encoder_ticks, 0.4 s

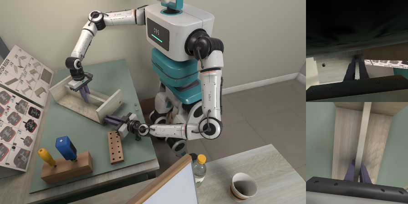R joints 90 29 -117 75 -82 64 -79, 541 -204 810, 0 0 -100, 85 53 1, 16. L joints 20 40 -59 92 -18 13 -126, 484 17 817, 53 -83 -18, 84 54 1, 13. Torso joints 378. Base. Camera 540 703 1534, -33 -65 -69, -88 48 -4
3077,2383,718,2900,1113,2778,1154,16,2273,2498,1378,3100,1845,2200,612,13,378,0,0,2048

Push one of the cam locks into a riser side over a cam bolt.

3075,2382,717,2900,1113,2777,1153,0,2265,2494,1382,3100,1843,2203,608,0,378,0,0,2048
